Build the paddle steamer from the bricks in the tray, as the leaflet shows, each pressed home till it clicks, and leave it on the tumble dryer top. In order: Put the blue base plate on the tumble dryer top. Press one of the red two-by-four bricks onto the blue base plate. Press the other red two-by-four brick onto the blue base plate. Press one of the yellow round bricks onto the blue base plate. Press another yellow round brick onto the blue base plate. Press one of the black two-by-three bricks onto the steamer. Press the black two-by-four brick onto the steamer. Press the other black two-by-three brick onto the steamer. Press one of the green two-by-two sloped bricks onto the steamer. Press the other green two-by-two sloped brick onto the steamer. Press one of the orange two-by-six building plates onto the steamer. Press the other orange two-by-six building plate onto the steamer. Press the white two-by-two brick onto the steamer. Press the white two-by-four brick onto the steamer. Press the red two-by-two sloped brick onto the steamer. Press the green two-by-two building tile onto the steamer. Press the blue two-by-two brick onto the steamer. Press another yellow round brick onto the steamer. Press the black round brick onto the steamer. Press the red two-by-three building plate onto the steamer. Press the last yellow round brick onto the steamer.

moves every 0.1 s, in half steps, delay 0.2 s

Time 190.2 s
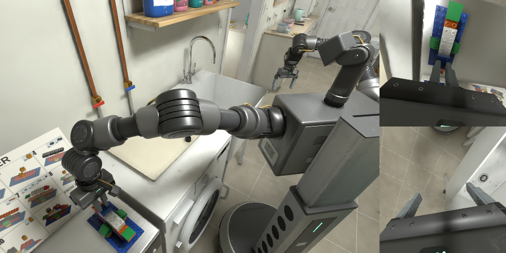C540 R652652533500600500401500486110e700571495 L432660335500600500442500419012e494570344

L502502499
L502508499
L500512500
L500518500e496504501
L500524500
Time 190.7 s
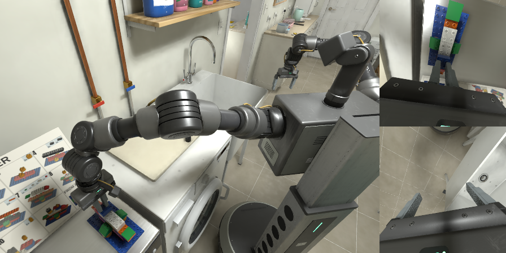C540 R652652533500600500401500486110e700571495 L432660335500600500442500419012e494570343

L500526500
hold
L500526500
hold
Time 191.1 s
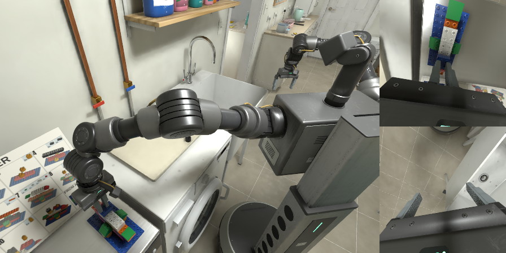C540 R652652533499600500401499486110e700571495 L432661335499600500442499419012e494571343

hold
L500512500
L500496500
L501464502
L506436510500506500500
L525450550500526500500
